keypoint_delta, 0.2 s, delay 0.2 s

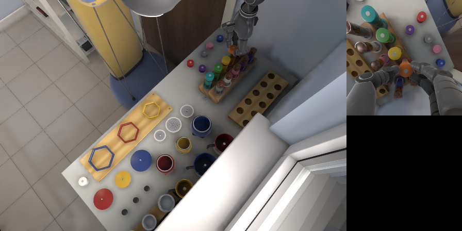R 231 729 579, -1 100 -1, -19 0 98, 24, tips 0 -22 175, 15 24 177, -15 23 177. Base. Camera 1655, -4 94 35, 100 4 0

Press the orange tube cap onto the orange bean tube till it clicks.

R509503503500501514506501485t500537480i500469487m500469486 B500500500
